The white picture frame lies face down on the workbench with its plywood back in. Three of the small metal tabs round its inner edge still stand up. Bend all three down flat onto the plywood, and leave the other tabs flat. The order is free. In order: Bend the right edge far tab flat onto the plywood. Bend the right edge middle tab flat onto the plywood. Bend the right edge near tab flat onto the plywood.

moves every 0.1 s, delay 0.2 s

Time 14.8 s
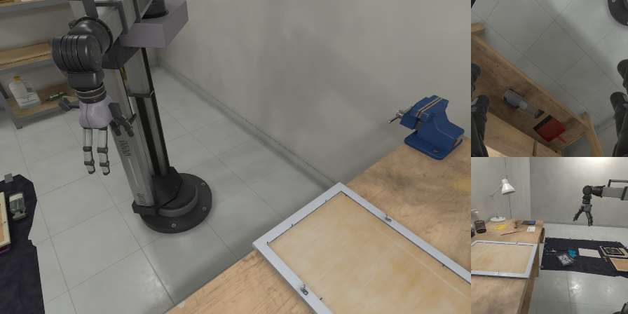C541 R421620394500600500512500599126t518426647i518574647m482574647r482426647e419559419

hold
R502500497499502500500t500505500i500495500m500495500r500505500
R506500492497506500500
R511500487495509499500
R514499483493512498500t500503500i500496500m500496500r500504500
R516499480492515497500t500503500i500496500m500496500r500504500
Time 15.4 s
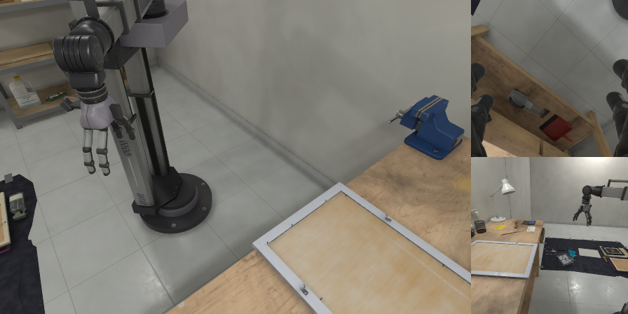C541 R422620391500600497518503598122t518431647i518569647m482569647r482431647e420559418

R518498479491517497500t500503500i500496500m500496500r500504500
R519497479491517496500t500503500i500496500m500496500r500504500
R520497479491517495500t500503500i500496500m500496500r500504500
R520496479492516494500t500503500i500496500m500496500r500504500
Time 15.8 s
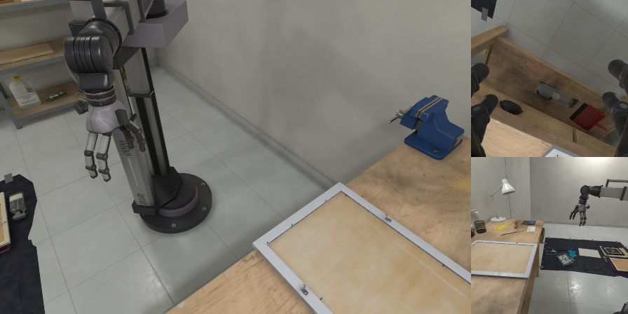C541 R430619382502599485540513591114t518434647i518564647m482564647r482436647e425559417

R521496479492517494500t500503500i500496500m500496500r500504500
R522495481493516493500t500503500i500496500m500496500r500504500
R522495481493516492500t500503500i500496500m500496500r500504500
R522494482493516491500t500503500i500496500m500496500r500504500
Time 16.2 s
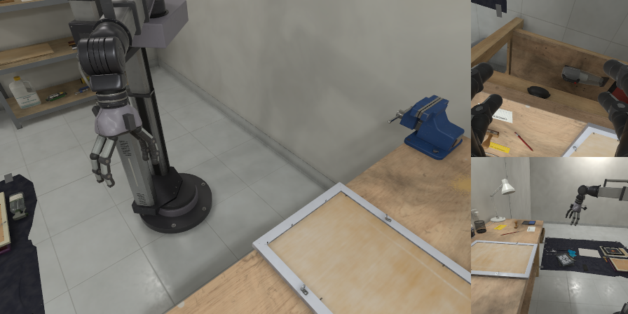C541 R439618373505596473562518576105t518438647i518559647m482559647r482440647e431559415

R523494482493516490500t500503500i500496500m500496500r500504500
R523494483494515490500t500503500i500496500m500496500r500504500
R523494483495515490500t500504500i500496500m500496500r500504500
R523493484495515489500t500504500i500496500m500496500r500504500
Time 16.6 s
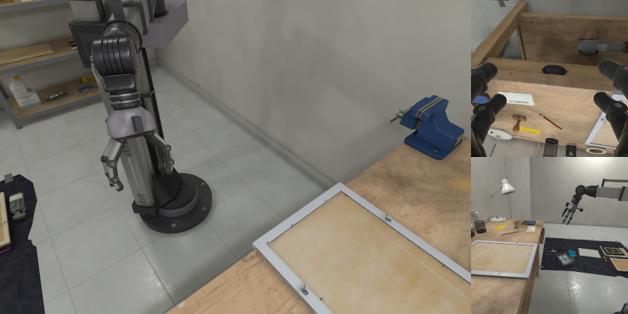C541 R448615365510592462580515558096t518442647i518555647m482555647r482445647e437559414

R525492484495515488500t500504500i500496500m500496500r500504500
R524493486496514488500t500503500i500496500m500496500r500504500
R524493486497514487500t500503500i500496500m500496500r500504500
R525492487497514486500t500504500i500496500m500496500r500504500
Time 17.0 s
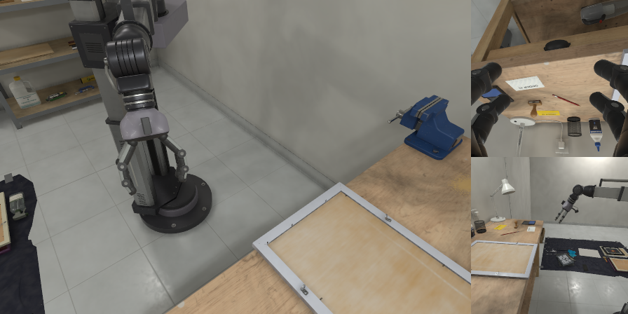C541 R459612358515587453592504538087t518447647i518550647m482550647r482450647e443559412

R525492487497513486500t500504500i500496500m500496500r500504500
R525492488498513486500t500504500i500496500m500496500r500504500
R525492488499513486500t500503500i500495500m500495500r500505500
R525492489500513485500t500503500i500495500m500495500r500505500
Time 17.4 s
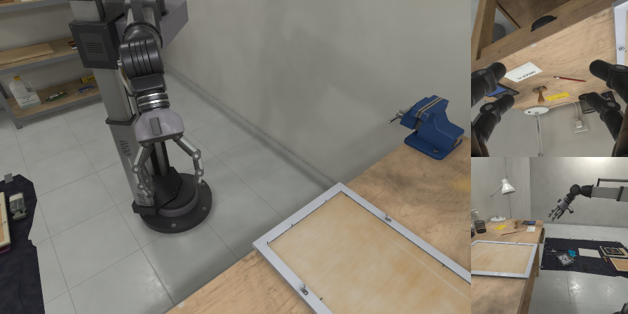C541 R469609353522582446597487519078t518451647i518546647m482546647r482454647e449559410

R525492490500512485500t500503500i500495500m500495500r500505500
R525492491500512485500t500504500i500495500m500495500r500505500
R525492492501511485500t500504500i500495500m500495500r500505500
R525493492502511485500t500504500i500495500m500495500r500505500
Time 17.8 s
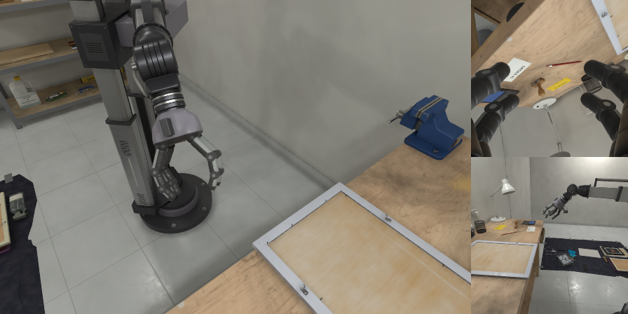C541 R480605348528576442594466501069t518455647i518541647m482541647r482459647e455559408

R525493492503511484500t500505500i500495500m500495500r500505500
R525493493503511484500t500505500i500495500m500495500r500505500
R525493494503511484500t500505500i500495500m500495500r500505500
R525493495504511485500t500505500i500495500m500495500r500505500
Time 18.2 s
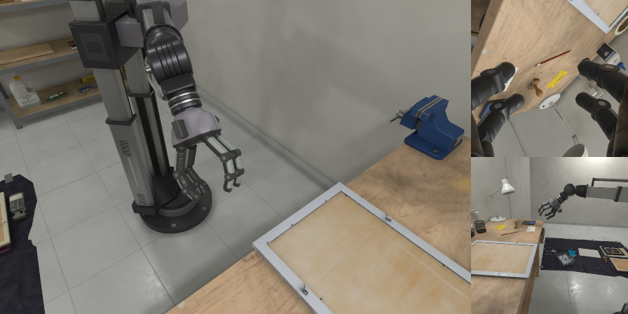C541 R491602345535571439583446484058t518460647i518535647m482535647r482465647e461559406

R525494495505510484500t500505500i500495500m500495500r500505500
R524495496506509485500t500505500i500494500m500494500r500506500
R524495497506510485500t500506500i500494500m500494500r500506500
R523495497506509486500t500506500i500494500m500494500r500506500
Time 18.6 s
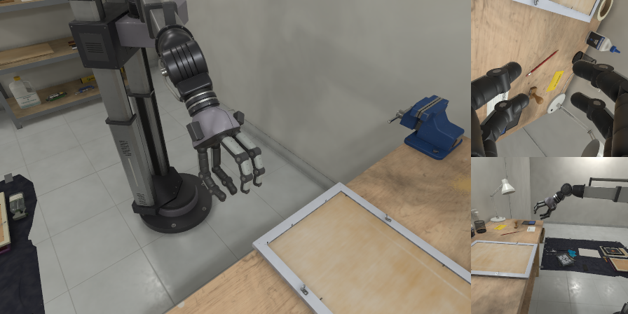C541 R502600343541567438565431468047t518467647i518530647m482530647r482470647e468559405

R521496498506508487500t500506500i500494500m500494500r500506500
R516498499506507489500t500506500i500494500m500494500r500506500
R512498500505505492500t500506500i500494500m500494500r500506500
R507499500503503495500t500506500i500494500m500494500r500506500
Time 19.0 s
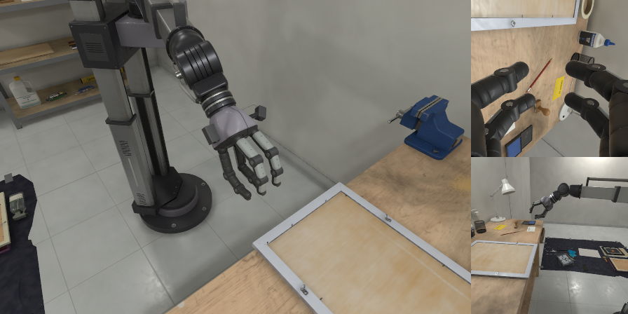C541 R511598342546564438545423454032t518474647i518523647m482523647r482477647e474559403

Rt500506500i500494500m500494500r500506500
Rt500506500i500494500m500494500r500506500
R500500500t500506500i500494500m500494500r500506500
Rt500506500i500494500m500494500r500506500
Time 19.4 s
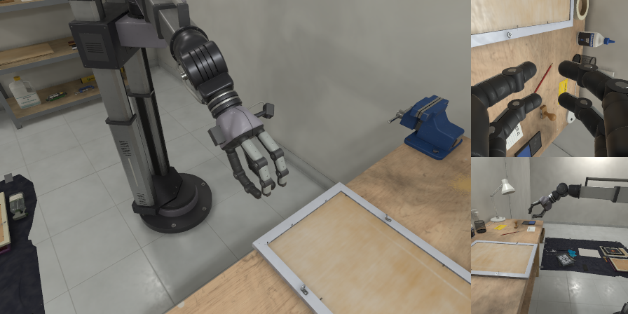C541 R514598342547563439538423450018t518481647i518516647m482516647r482484647e476559403

Rt500506500i500494500m500494500r500506500
Rt500506500i500494500m500494500r500506500
Rt500506500i500494500m500494500r500506500
R500501500t500506499
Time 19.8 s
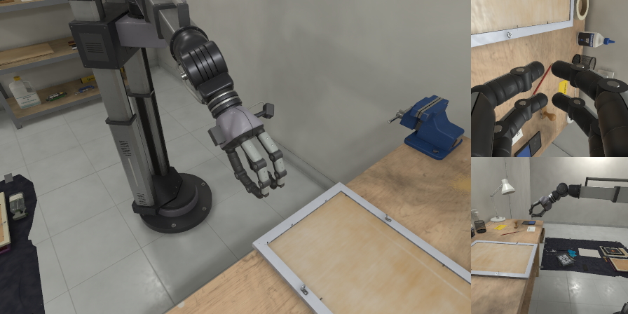C541 R514598342547563439539423450004t518489647i518509647m482509647r482491647e476559403

R500506500t500505498i500492497m500492497r500508497e500506500
R500512500t500516492i500477487m500476487r500524487e500512500
R500518500t500508496i500487493m500487493r500513493e500518500
R500522500t500504498i500494497m500493497r500507497e501520499
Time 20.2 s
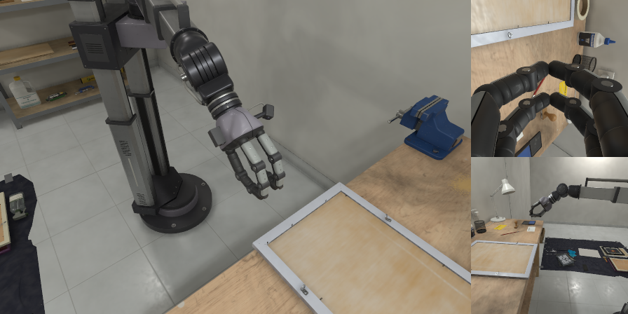C541 R514599342547563439539423450000t518493647i518505647m482506648r482494648e476559403

R500527500t500503499i500495498m500494497r500506497e501523498
R500529500m500494497r500506497e502523497
R500528500t500503498m500494497r500506497e501523498
R500527500t500503498e501523499
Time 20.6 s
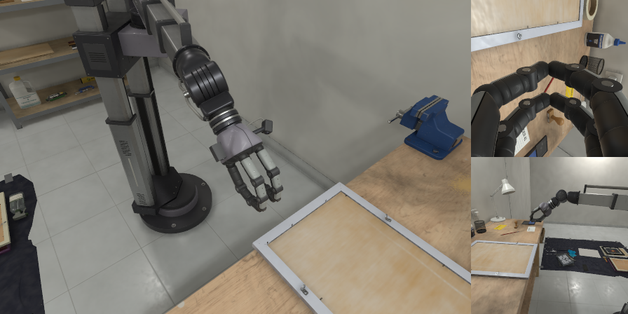C541 R514609342547564439539423449000t518493647i518505647m482506647r482494647e476568402

R500526500i500495497e500523499
R500527500m500495497r500505497e501523499
R500527500e500523499
R500525500e500522499
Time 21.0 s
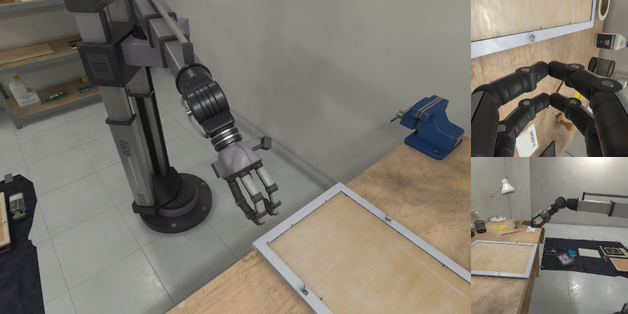C541 R514619342547565440540424449000t518493646i518505647m482506647r482494647e476578402

R500526500t500503499e500523499
R500525500t500502499e500523500
R500527500e501523499
R500526500e500523499
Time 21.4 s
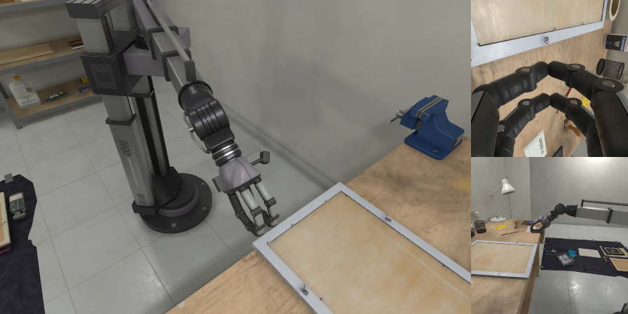C541 R514629342546565440540424449000t518493646i518505646m482506646r482494646e476588402

R500526500i500496498e500522499
R500526500m500496498r500504498e500523499
R500524500e500523500
R500519500e498523502
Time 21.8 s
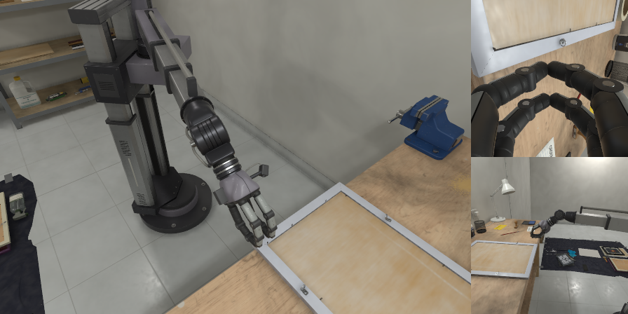C541 R514639342546565440540424449000t518493646i518505646m482506646r482494646e476598402

R500513500e499515501
hold
hold
hold
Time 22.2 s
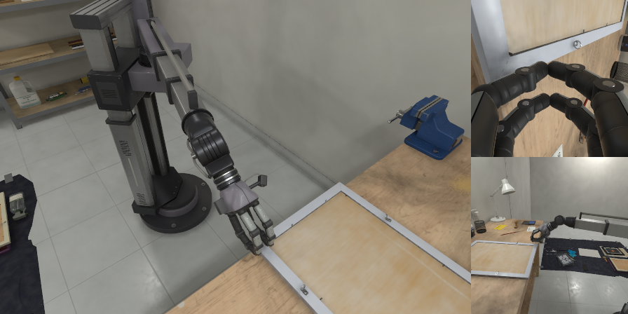C541 R514646342547563439539423450000t518493646i518505646m482506646r482494646e476607403

hold
R507500505
R515501511
R521502515501499501500
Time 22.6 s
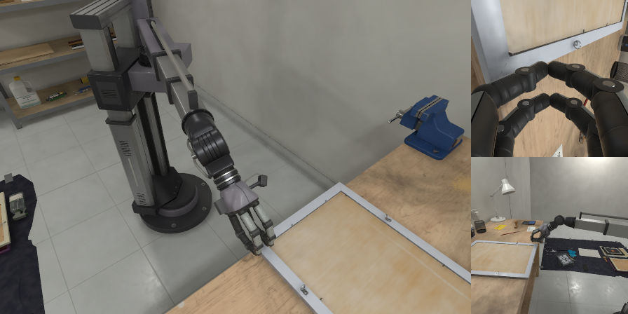C541 R514646342547563439539423450000t518493646i518505646m482506646r482494646e476607402

R522504515502499502500
R518507511503500503500
R510508505504500503500
R505509500505500503500
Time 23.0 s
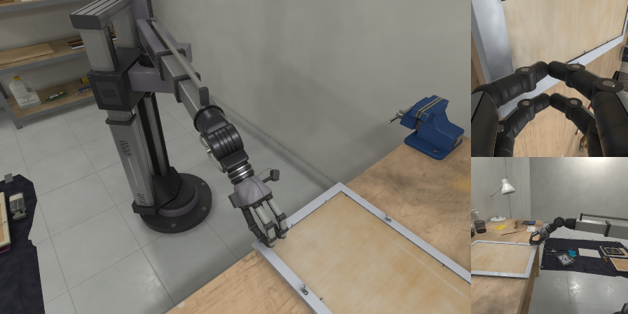C541 R523647348547565440541424449000t518493646i518505646m482506646r482494646e483607407

R503510498505500504500m500497498r500503498
R503509498505500504500
R502508498504500503500
R503506497
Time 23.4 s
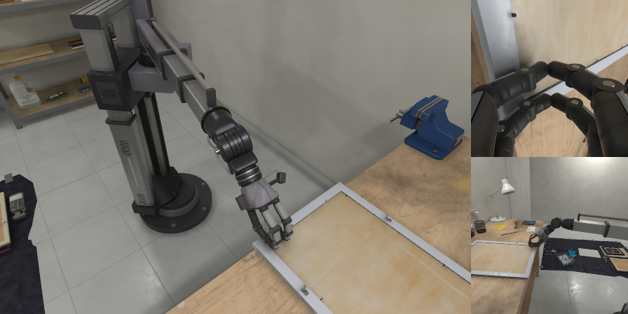C541 R524651348542572445544430444000t518493646i518505646m482508647r482497645e487607405

R503503496r500495502
R503498496499499498500
R502494497497500497500m500492497
R503495496
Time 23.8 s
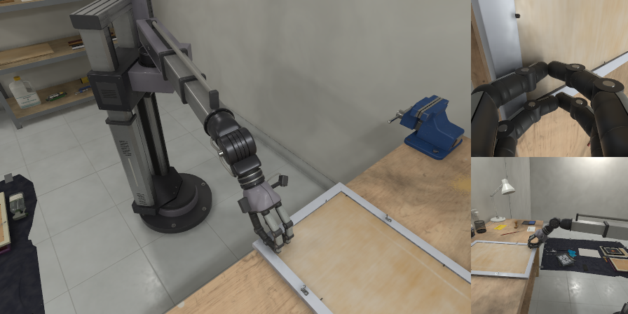C541 R525652347541574446546433442000t518493646i518505646m482512647r482501642e489607403

R504499494500500499500t500502498
R504504494502500501500
R502507497504500502500t500502499
R501505499503500502500t500502499i500497498
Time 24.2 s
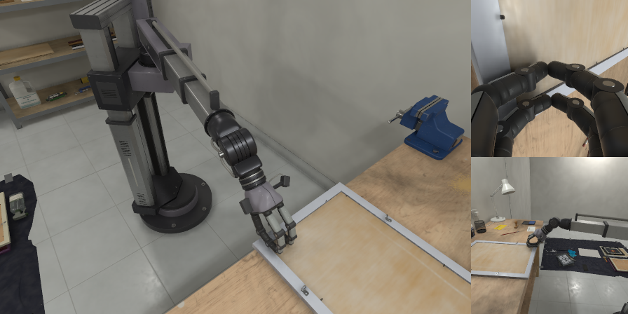C541 R527651346542572445545431443000t518492646i518505646m482508646r482495645e489607402

R500502499500500500500
R500495500496499497500i500497499
R500489501493499494500
R499486503493500494500
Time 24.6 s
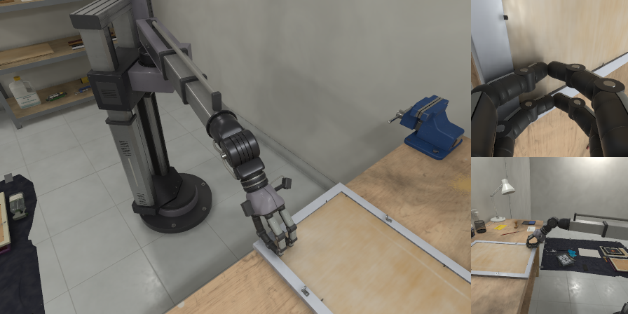C541 R527653346540575447546433441000t518492645i518505646m482510647r482498643e491607400

R500487508494500495500
R505490517495500496500t500496501i500502501m500504501r500492502
R510492524496500497500t500499501m500502501r500495502
R511495524
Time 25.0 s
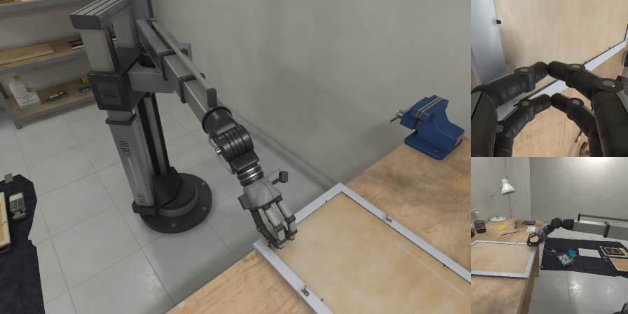C541 R527647348547565440541424449000t518492645i518505646m482508646r482494645e488607406

R510498519i500500501m500499500
R506500510t500503500i500499500m500498500r500501500
Rt500503500m500497500r500502500
R500500500t500503500i500498499m500502500r500503500
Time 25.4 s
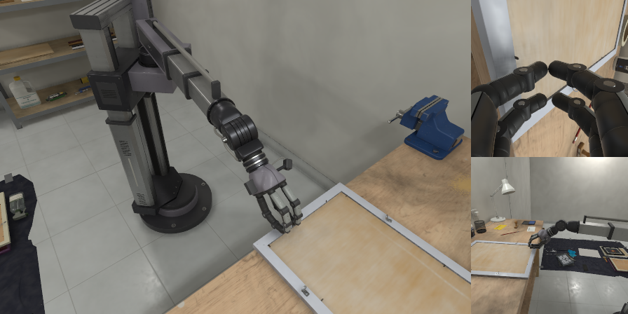C541 R531646356548563439539422451000t518491646i518507647m482510647r482489647e490607416

Rm500502500r500503500
R502500501t500502500m500502500r500504500
R513501506501500500500t500502498i500495497m500495498r500502498
R523503510502500501500t500504498i500493497m500493498r500503498
R524507509504500503500i500493497m500493498
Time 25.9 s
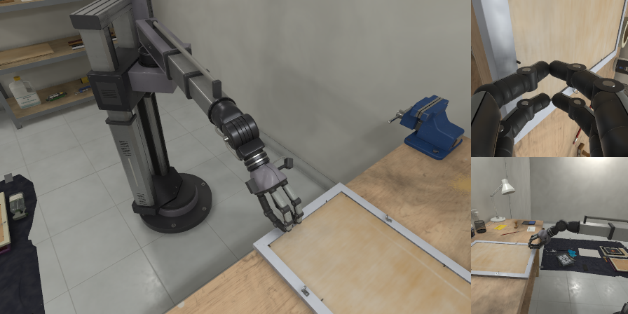C541 R532646357548563439539422450000t518493647i518507647m482510647r482493647e490607417

R518510504505499504500r500503499
R510511500506499505500
R504510499506500505500t500503499
R502509498505500504500
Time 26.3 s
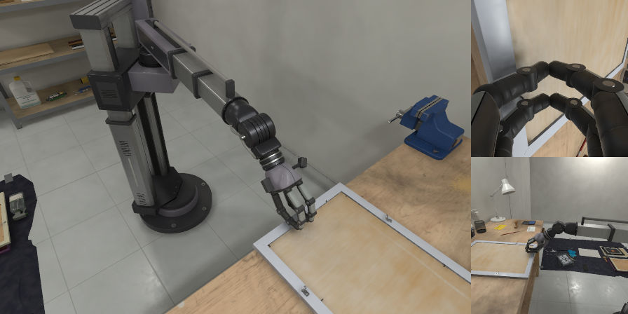C541 R541649360545568443543427447000t518494646i518506647m482506646r482493646e499607417

R503508497504500503500
R503506496503500501500m500493497r500497501
Ri500495498r500493503
R502498497499500498500m500491496
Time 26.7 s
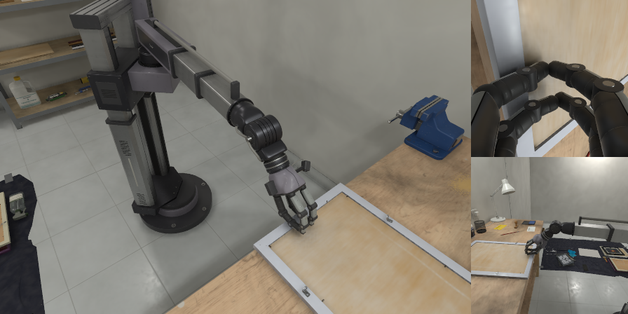C541 R541652360541574447547433442000t518493647i518506647m482512648r482503641e503607414

R502493497497500497500
R503495495
R504499494t500502498r500499500
R504503495502500501500
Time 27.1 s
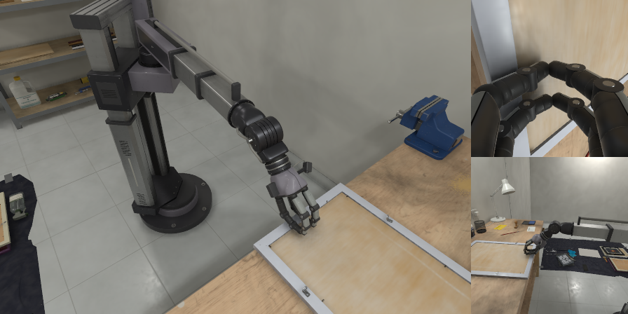C541 R542651359543573446545431443000t518494647i518506647m482508646r482495645e503607413

R502506497504500503500
R502505498
R501502499500500500500
R501496499497500496500
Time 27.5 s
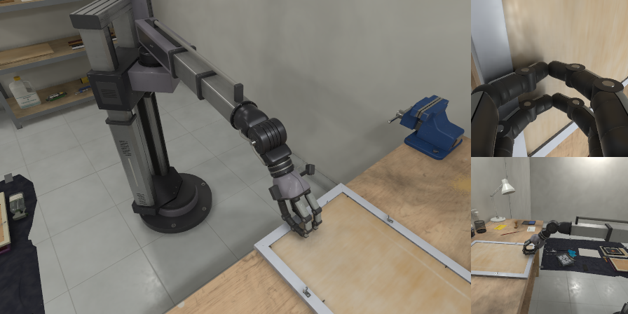C541 R543653358541575448547434441000t518493646i518506647m482509647r482497643e505607411

R501489501493500494500r500496501
R504485509492500493500m500495498
R509485519492500493500i500496498
R519489529495500495500r500501500
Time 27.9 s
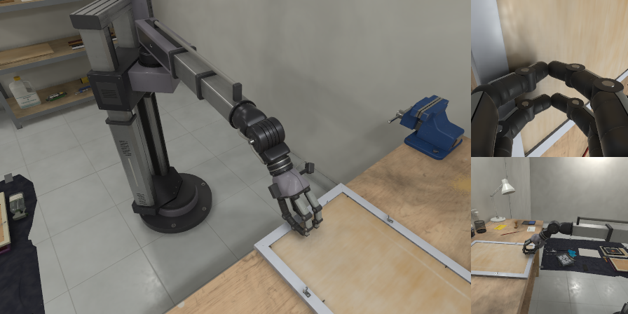C541 R544650358544570444544429445000t518493646i518506647m482507646r482494644e504607413

R528494537497500497500m500497499r500502500
R528497535
R522499527m500497499
R512500514
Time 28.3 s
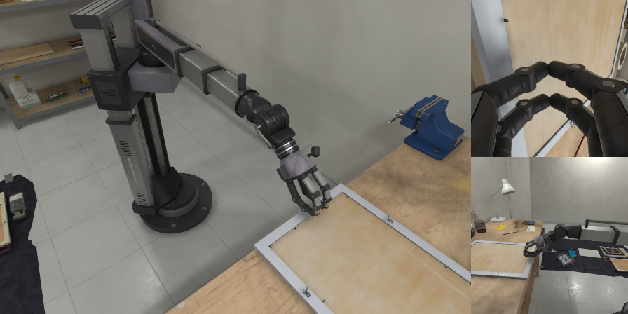C541 R553646371548564440539423450000t518493646i518506646m482507646r482493645e507607426

Rt500502499
hold
R500501500m500497499r500503499
R502501501
R508501503m500496499
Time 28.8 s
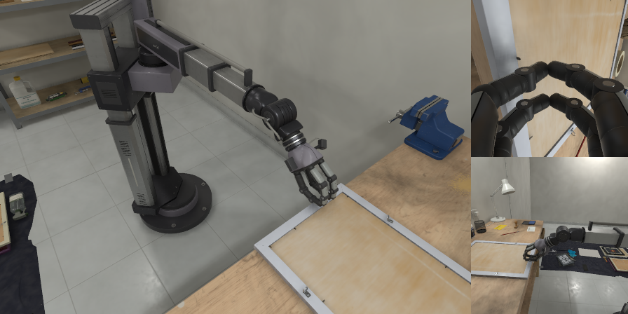C541 R557646376548563439539423450000t518493646i518505646m482506646r482493645e512607433

R514501506500500501500
R520503509501500502500
R522505509503500502500
R517507505503500502500
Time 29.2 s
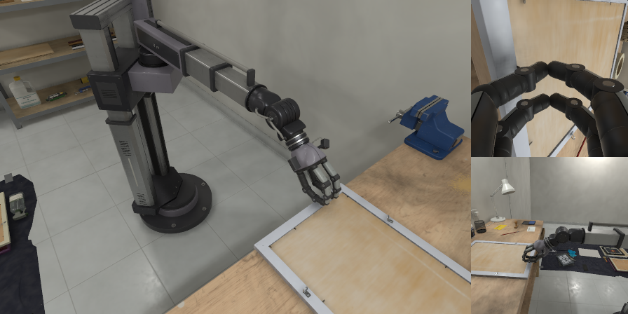C541 R560646377548564439539423450000t518493646i518505646m482506646r482493645e515607434

R510508502504500503500
R504509499505500504500
R502509498506500504500
R501508497505500504500
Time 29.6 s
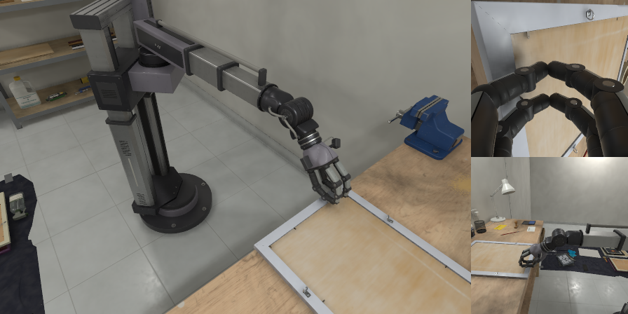C541 R567649380545568442542427447000t518493646i518505646m482506646r482493645e523607435

R502508496504500503500
R503506496r500497502
Rr500493503
R502498497499500498500m500491496
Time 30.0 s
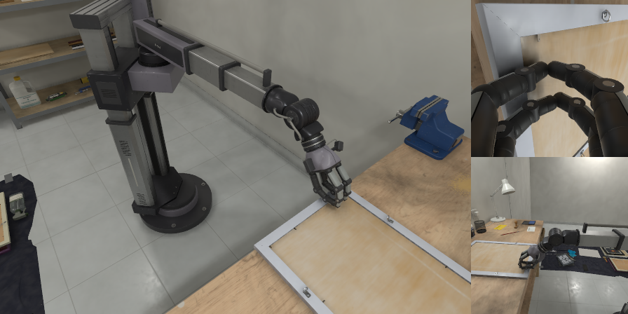C541 R567652380541574447546433442000t518493646i518505646m482511648r482502641e526607431

R502494497497500497500
R503496495m500494497
R504499494
R504503494502500501500
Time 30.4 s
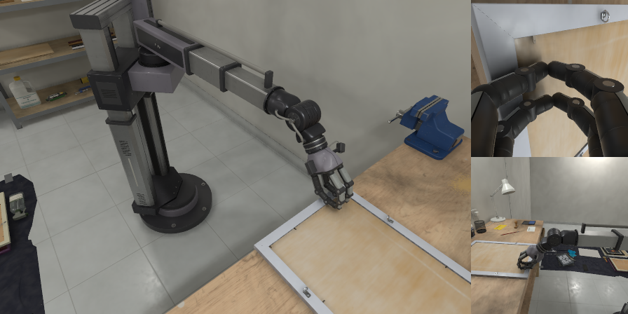C541 R568652379542573446545432443000t518493646i518505646m482508647r482496644e526607431

R503507496503500502500
R501506498503500502500i500497498
R501502499501499500500
R501495499497499497500
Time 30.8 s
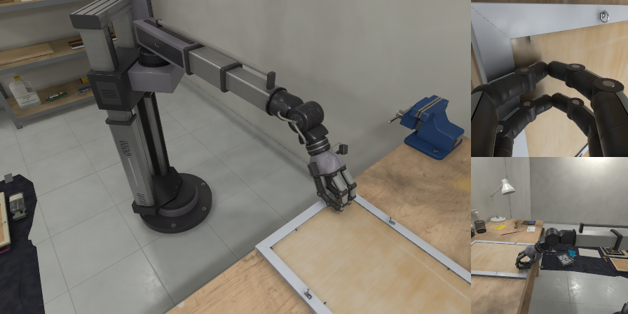C541 R569652377541574447546433442000t518493646i518505646m482509647r482497643e528607428

R499488501493500494500r500494502
R496484505491500492500
R493483508492500493500
R495489505494500495500r500501500
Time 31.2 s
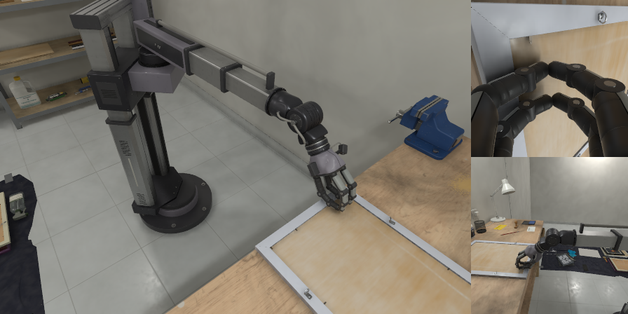C541 R570651377543571445545430444000t518493646i518506646m482508646r482495644e527607430

R499495502
hold
R500500500500500500500r500502499
R499499501m500497499r500503499
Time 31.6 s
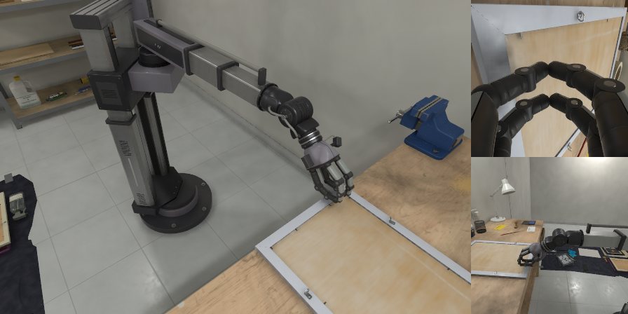C541 R568646379548564439540423450000t518493646i518506646m482506646r482493645e522607435

R495493506497500497500
R489486514493500495500
R480482525491500494500
R473482534492500494500
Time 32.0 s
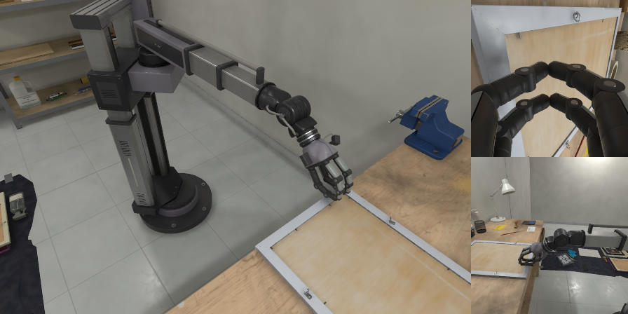C541 R567644381550560437537420453000t518493646i518506646m482506646r482493645e521607437

R469485540493500494500
R469489540495500496500t500501499i500497499
R474494534t500485505i500514505m500513505r500486505
R480497526499500499500t500459507i500546507m500544507r500457507
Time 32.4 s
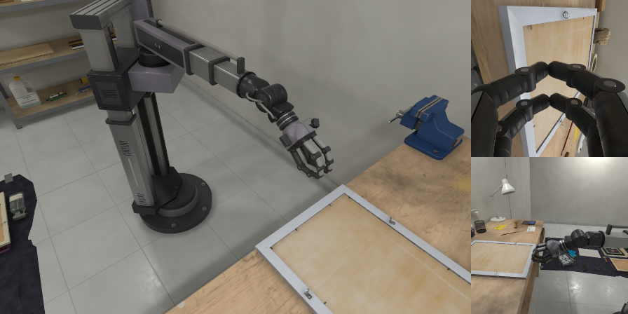C541 R555637395554549432530413462000t518493646i518506646m482506646r482493645e508607453

R489499515t500438501i500566501m500564501r500440502
R496500505t500450497i500556496m500555496r500446497
Rt500469494i500532493r500467494
Rt500488496
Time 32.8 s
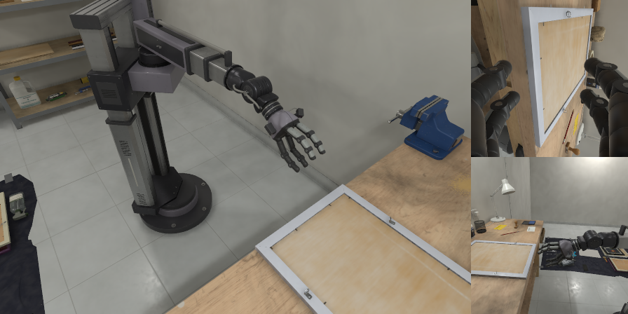C541 R548636404555547431529412463095t518444652i518555653m482553653r482448652e498607466

hold
Ri500501499
Rt500501500
Rt500502500i500499499
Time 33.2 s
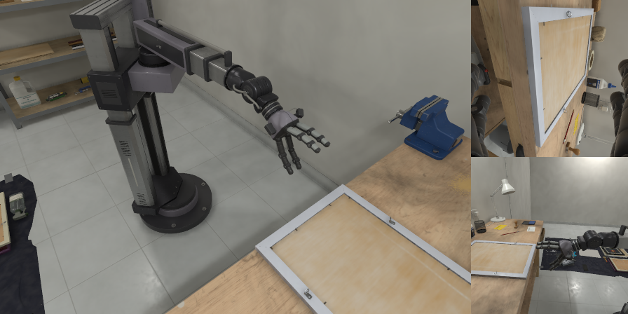C541 R548636404555547431529412463126t518424646i518575647m482574647r482426647e498607466

hold
hold
hold
hold
